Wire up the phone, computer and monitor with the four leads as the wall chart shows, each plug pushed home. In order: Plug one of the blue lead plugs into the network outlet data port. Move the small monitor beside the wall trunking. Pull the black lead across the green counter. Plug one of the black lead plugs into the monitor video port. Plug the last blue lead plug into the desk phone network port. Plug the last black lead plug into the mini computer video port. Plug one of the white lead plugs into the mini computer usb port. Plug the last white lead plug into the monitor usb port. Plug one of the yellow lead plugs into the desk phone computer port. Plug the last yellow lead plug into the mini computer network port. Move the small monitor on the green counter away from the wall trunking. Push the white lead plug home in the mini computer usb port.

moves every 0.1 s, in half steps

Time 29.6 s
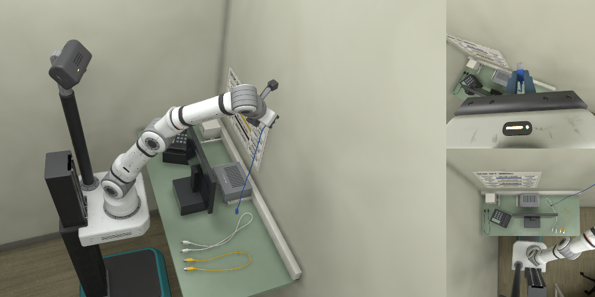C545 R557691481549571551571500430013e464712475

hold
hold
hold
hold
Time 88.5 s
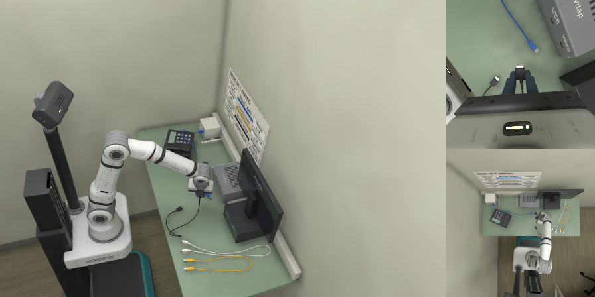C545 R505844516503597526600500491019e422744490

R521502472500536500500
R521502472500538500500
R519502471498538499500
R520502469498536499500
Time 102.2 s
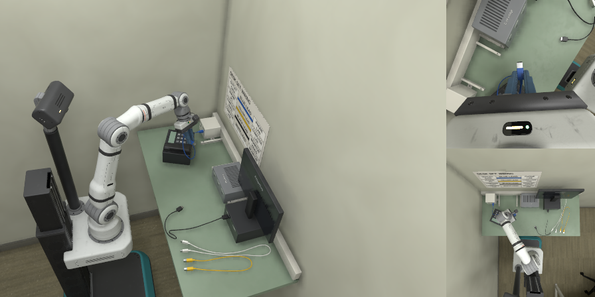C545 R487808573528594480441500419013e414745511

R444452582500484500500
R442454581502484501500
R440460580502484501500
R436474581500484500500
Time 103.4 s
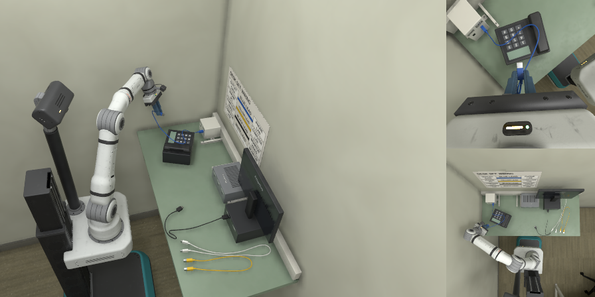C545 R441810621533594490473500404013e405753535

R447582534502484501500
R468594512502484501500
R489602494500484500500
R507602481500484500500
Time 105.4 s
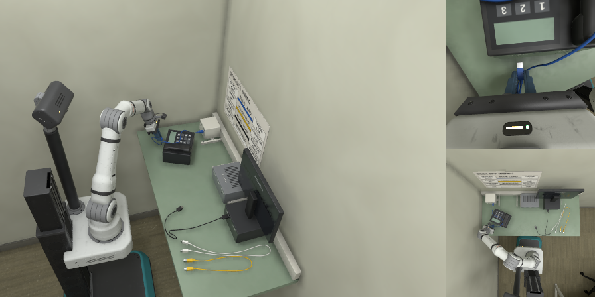C545 R442854620534594498493500400013e406757540

R517498495
R517500495
R511500498501500498500
R509500499
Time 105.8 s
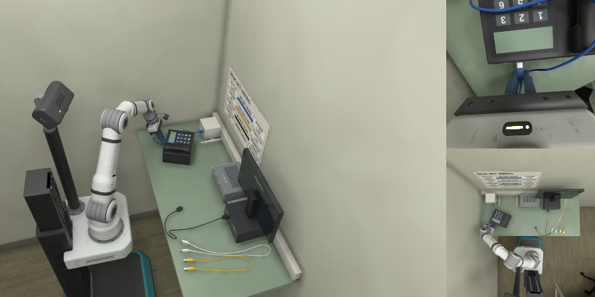C545 R446854619534594498493500400013e408757540

R509500499
R509502499
hold
hold
R509504499
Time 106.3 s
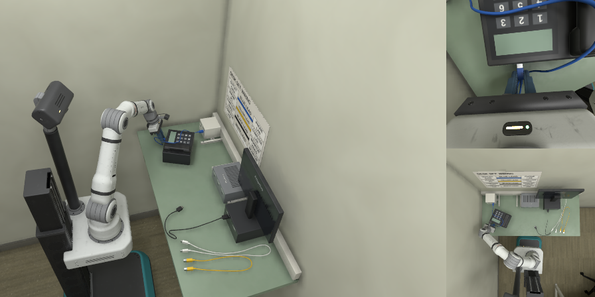C545 R446854619534594498493500400013e408757540

R515506499
R515506499499500502500
R517506500
R522506499499500502500
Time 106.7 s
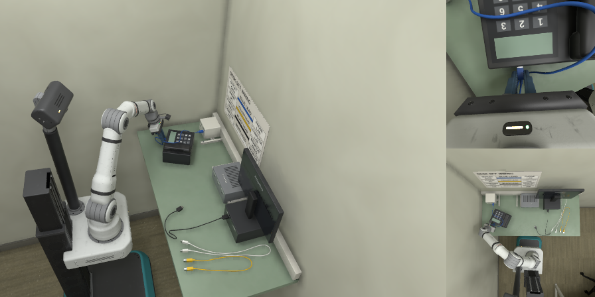C545 R448854619533594497493500400013e409757540

R522506499
hold
R515506499500500500500
hold
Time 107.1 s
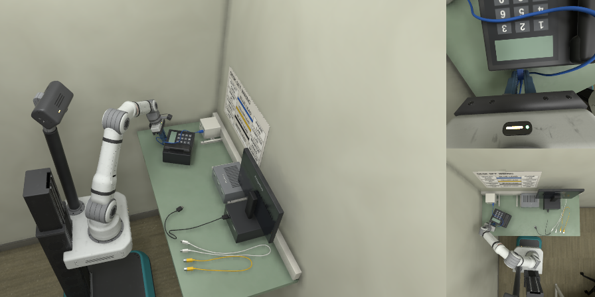C545 R449854619532595498493500400013e410757540

hold
R511506498
R510506497
R504502500
R498498499
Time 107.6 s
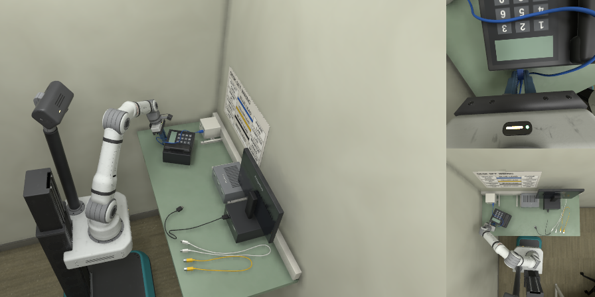C545 R449854619532595498493500400013e410757540

R496498500
hold
hold
hold
R497498501500500500517
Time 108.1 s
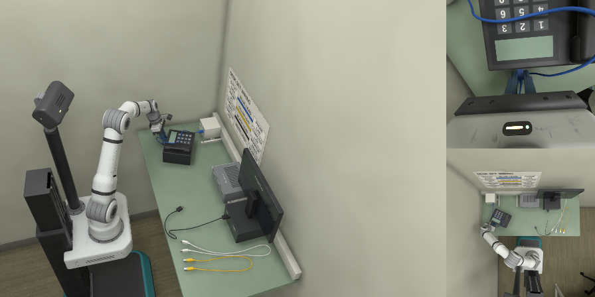C545 R449854619533595498493500400013e409757540

R500498500
hold
R498496499
R489482500
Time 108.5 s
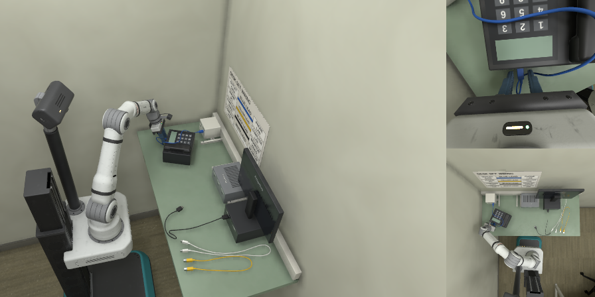C545 R449853619532595497492500400030e409757540

R478466502
R467454503
R464452504
R476468502
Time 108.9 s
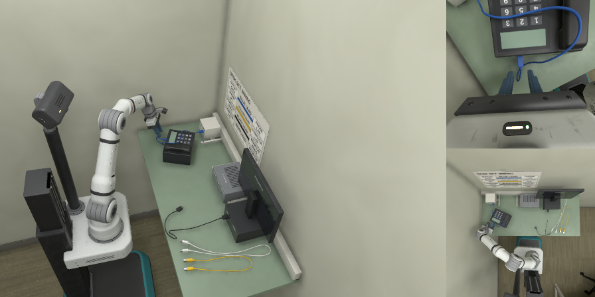C545 R442844620533594498493500400030e406755537

hold
hold
hold
R498500470500498506500
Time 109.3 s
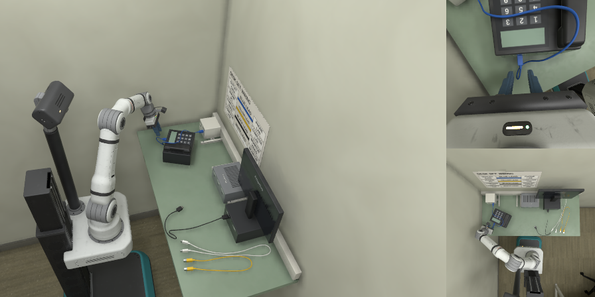C545 R442844620532595498493500400030e406754536

R496502437500494513500
R496500413501486520500
R494502406501482526500
R499504399498480529500
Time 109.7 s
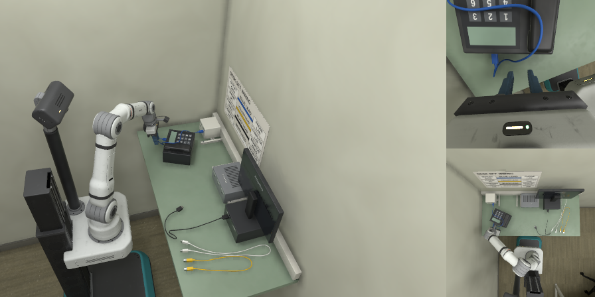C545 R441844600517599501504500400030e406747522

R501504398496480528500
R508504398497480526500
R514502399496480522500
R521502401496480518500
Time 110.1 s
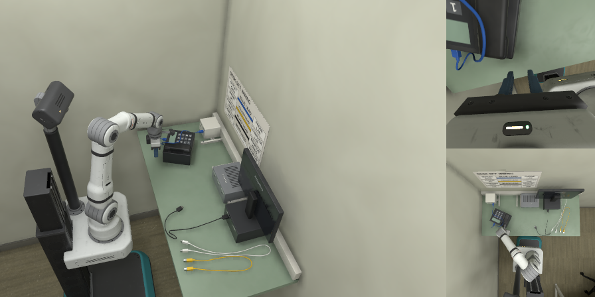C545 R443845578499600500519500402030e406743507

R527502403496480516500
R530502402496480511500
R532502401495480507500
R532502403497480501500
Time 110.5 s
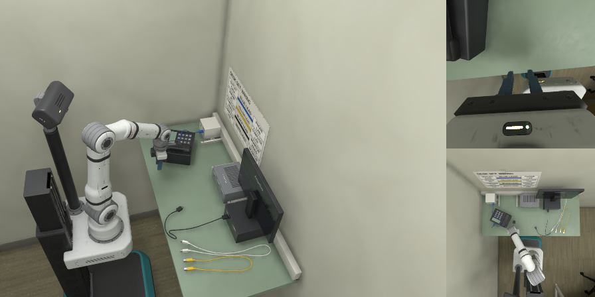C545 R450846557492600498534501406030e404741497

R533500404499480497500
R536500402500480494500
R539500406502478490500
R544500410506478485500
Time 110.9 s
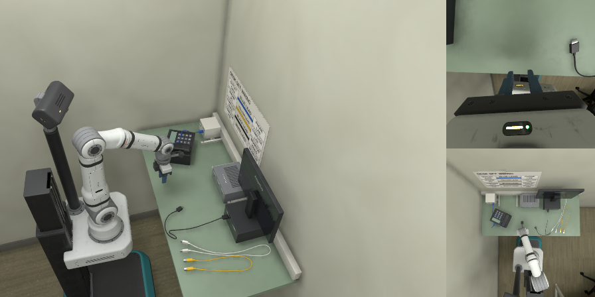C545 R458846536497600499548501412030e397740488

R550500410508480484500
R557500415509480482500
R564500419512480479500
R564504424515480478500
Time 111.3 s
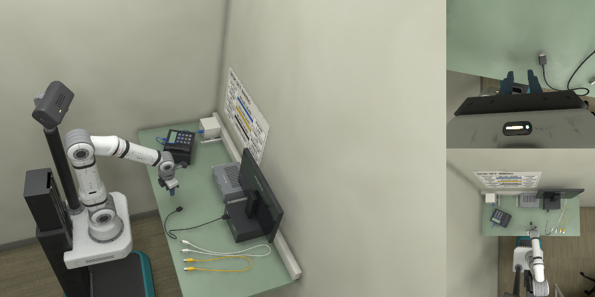C545 R470846518511599510561501421030e390740484

R560510429514482480500
R547524447510486484500
R531534469503492491500
R516524487
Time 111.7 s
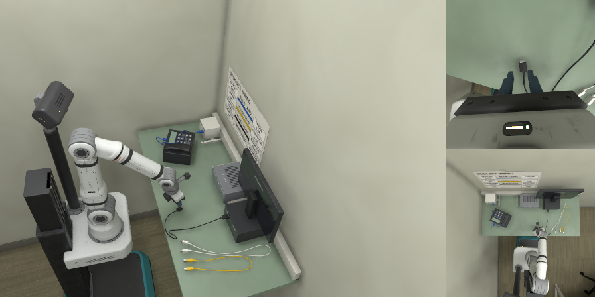C545 R479851508518597517568500426030e393740486

R506508496501500498500
hold
hold
R506522502
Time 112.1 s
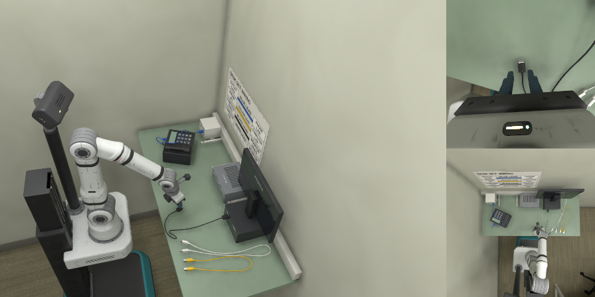C545 R479852508519597518568500426030e394740486

R509542505498498499500
R509548505
R505540504501498498500
R502530501
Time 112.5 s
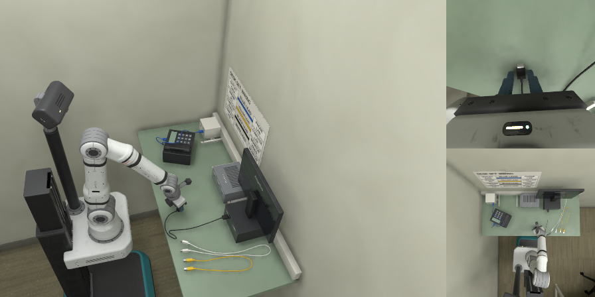C545 R481862509519597517569499427030e402740487

R500522500
R500512500
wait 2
R500500500500500500497
R500500500500500500496
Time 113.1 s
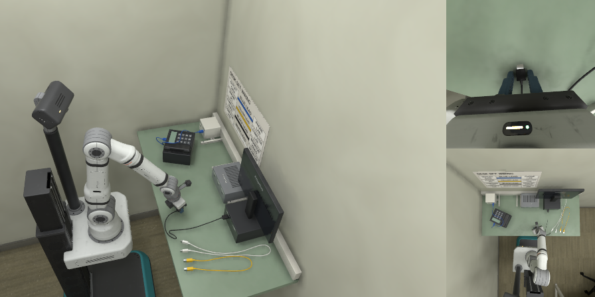C545 R481864508520597517569499427030e405741488

hold
hold
R500500500500500500497
hold
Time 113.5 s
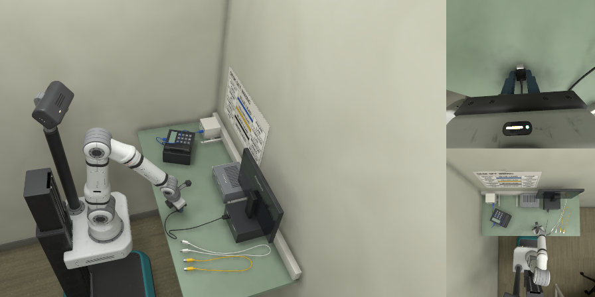C545 R481864508520597517569499427023e405741488

R500500500500500500497
hold
R500500500500500500497
hold
hold
R500500500500500500496
R500500500500500500509
R500502500
R500504500
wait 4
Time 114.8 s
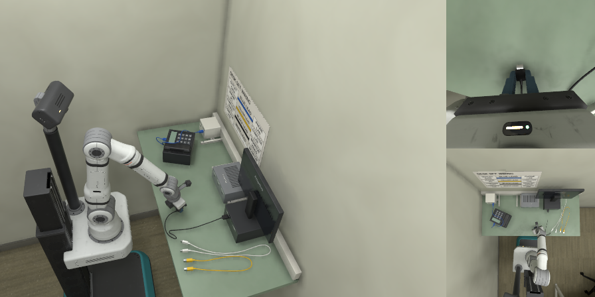C545 R481864508520596517569499427019e405741488

R500504500499500502492
R500500500
R504478501500504500500
R513454505500508500500
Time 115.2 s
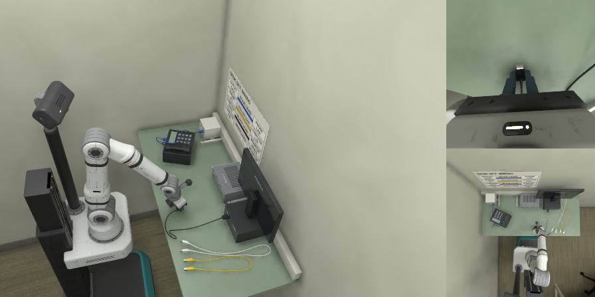C545 R482861509520597517567499426019e404741488

R534444517500514500500
R560450528500520500500
R577464535500524500500
R582476537500524500500
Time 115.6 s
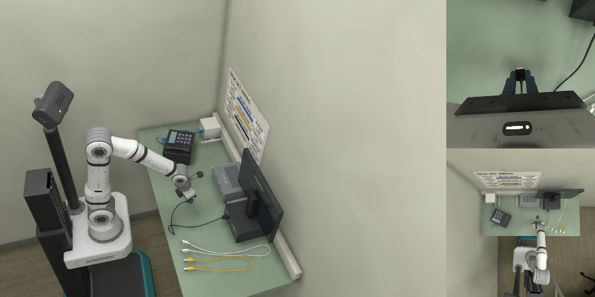C545 R495851515522597514555500416019e406741489

R584486539500524500500
R584494539501524498500
R582504537501522498500
R578512531501520498500
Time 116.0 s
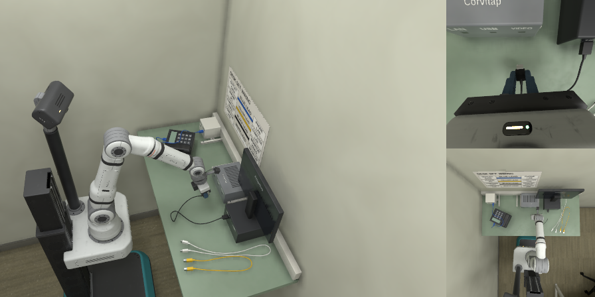C545 R513851523523597510540500408019e422744494

R563520525500514500500
R547522517500508500500
R524514509
hold
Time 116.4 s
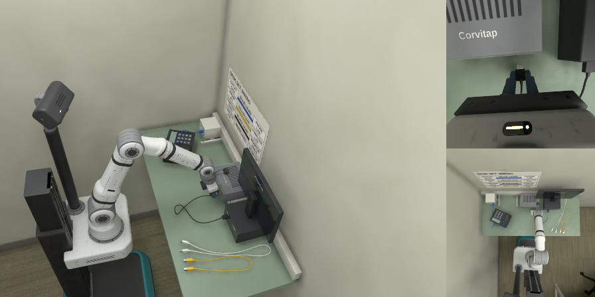C545 R522855527524597509535500406019e432748498

R498498499
hold
R503500499
R508500501
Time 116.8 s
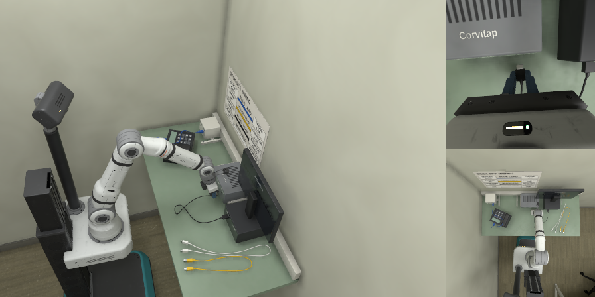C545 R522855527524597509535500406019e432748498

R516498502501502498500
R520498503
R520498503
R518498504
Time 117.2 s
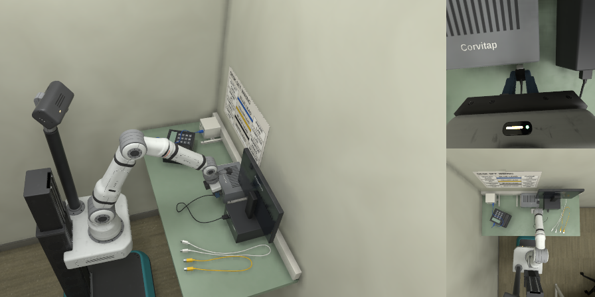C545 R526854527525596509534500406019e435749498

R513500505
R511500504
R511500504
hold
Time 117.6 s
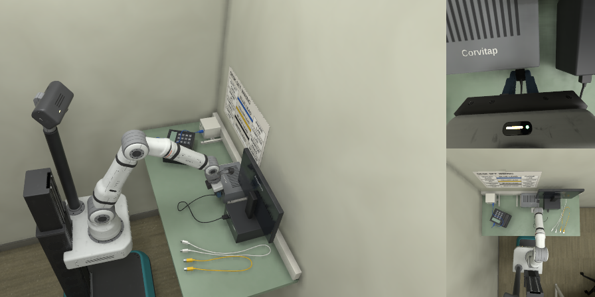C545 R528854528524597509534500406019e437750499

R508502503
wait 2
R509502503501500498490
R511502504
R519502505500500500500
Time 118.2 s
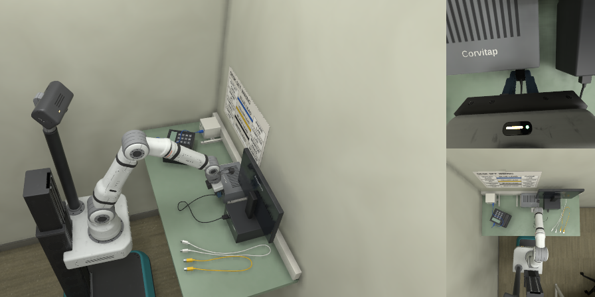C545 R528854528524597508534500406019e437750499

R523502506499500502500
R521502508
R515502506
hold
hold
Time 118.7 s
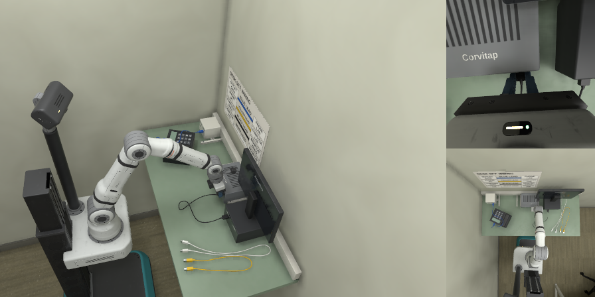C545 R529854528522597508534500406019e439751500

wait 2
R506500502
R498500499
R496500499
hold
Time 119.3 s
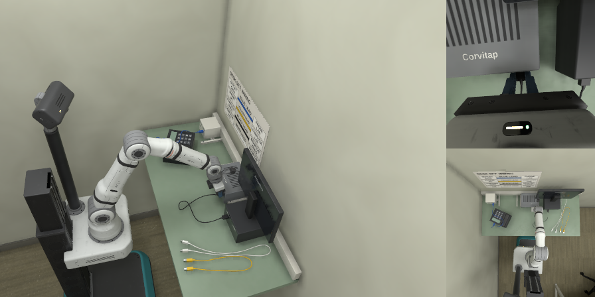C545 R529854528523597508534500406019e438751499

hold
R498498499499500502511
R500498500
hold
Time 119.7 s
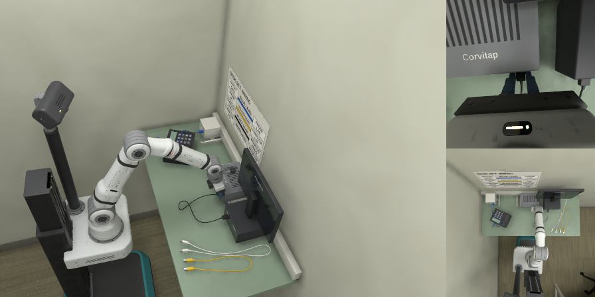C545 R529854528523597508534500406026e438751500

R498496499
R491484497
R479466492
R468452488
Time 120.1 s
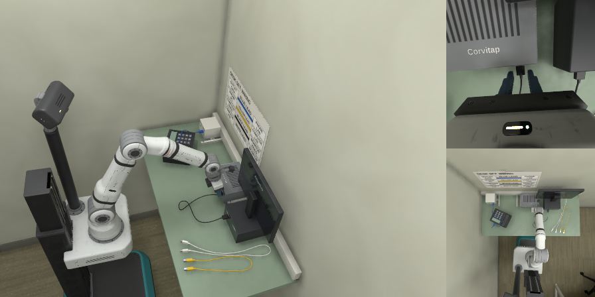C545 R526849527523597508534500406030e435749498

R464450487
R476470491
R492490497
hold
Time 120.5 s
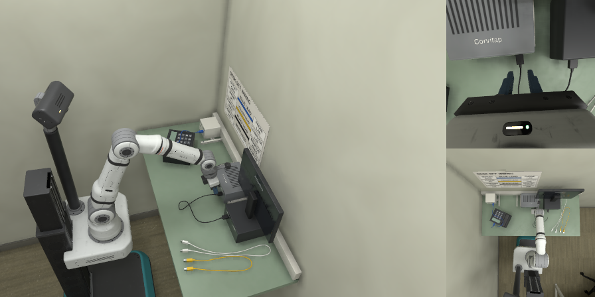C545 R522844526523597508534500406030e428746496

hold
R490500481502494501500
R482502463504484501500
R480500463506474502500
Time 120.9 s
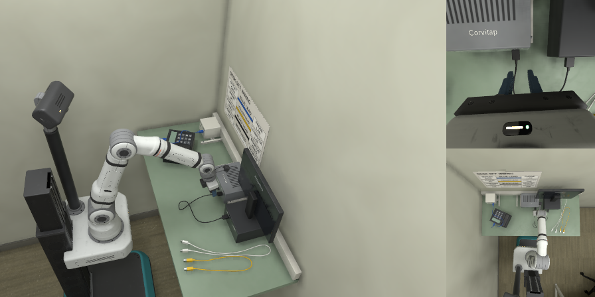C545 R520844521521597512542502409030e427745494

R483502470506466502500
R486502475505464504500
R486500474505464504500
R486500474505464504500
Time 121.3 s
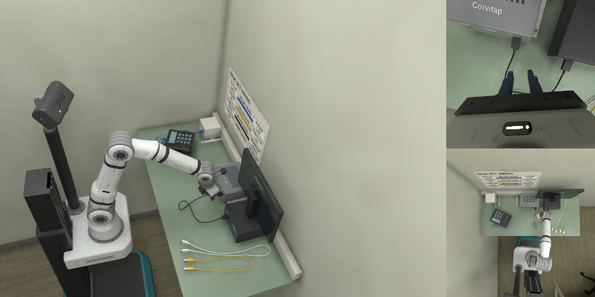C545 R516844515515597520564506424030e426745491

R484502475505464504500
R484502475504464506500
R484500473504464506500
R484500473504462506500
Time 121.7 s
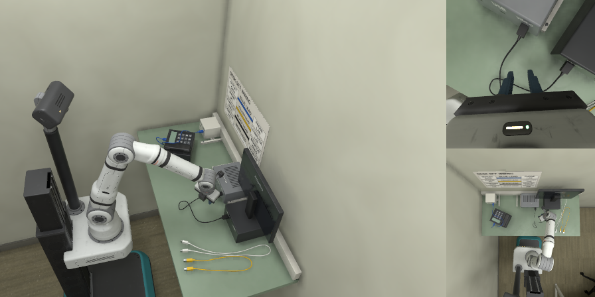C545 R513844509505596526583511445030e427745489

R484502473504462506500
R484502473504464508500
R484502473504464508500
R484500473502464507500
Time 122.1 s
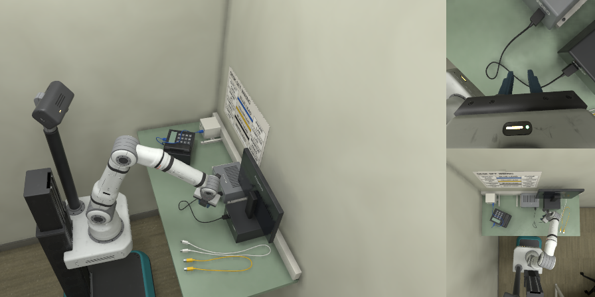C545 R509845503492595529594517470030e431747486

R483500472502464507500
R483502472502464507500
R485502471500464506500
R485500471500464506500
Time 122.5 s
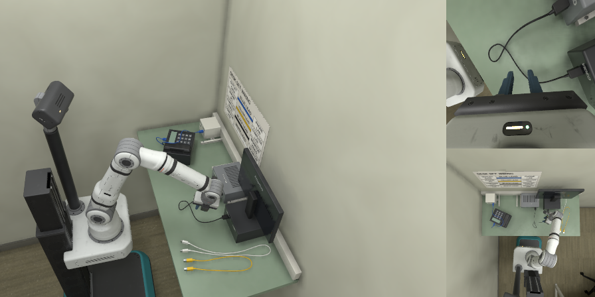C545 R506845497480595525598521497030e434748485

R483500472500464506500
R483502470500464506500
R485502471499464508500
R485500471499464508500
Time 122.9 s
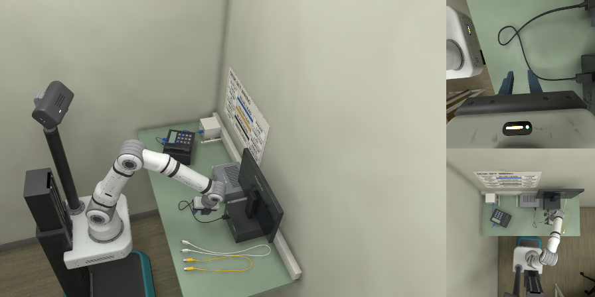C545 R503845491469593518593526524030e437749484

R483500470498464506500
R483500470498464506500
R483502470497464508500
R485502471495464507500
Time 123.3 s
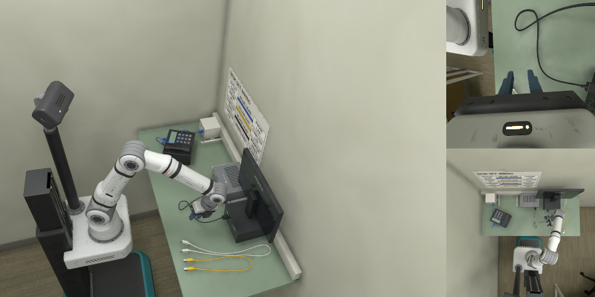C545 R499846484461592507582531548030e439750484

R485500471496464505500
R483500470496464505500
R483502470495464507500
R485504471496464505500
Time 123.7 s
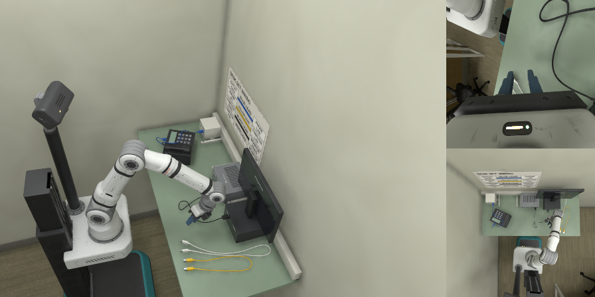C545 R495846478457590493565536567030e438750485

R486504469494464504500
R486504469494462504500
R485506471494462504500
R485508471494464504500
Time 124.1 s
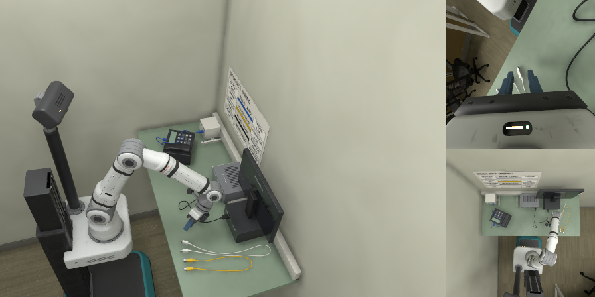C545 R492848471459588477542541581030e436749485

R485510471495466502500
R488522474495474502500
R492530480496482500500
R497522490498490499500
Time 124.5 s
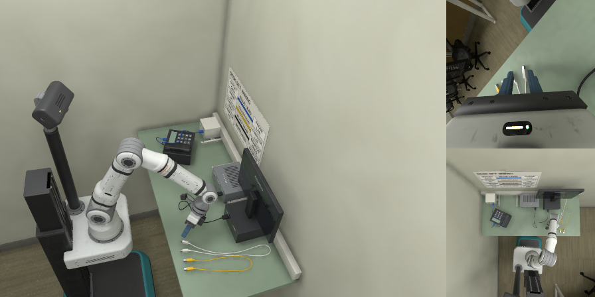C545 R490853466463587467527544586030e435748486

hold
R498498499500500500500
hold
R503504499500500500488
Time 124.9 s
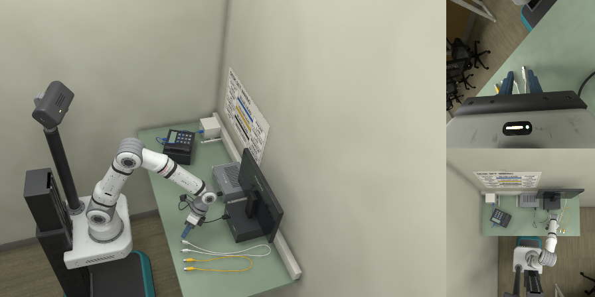C545 R490853466463587467526544586030e435748486

R508520496500498500500
R514538492500496500500
R511540493
R505532498500498500500
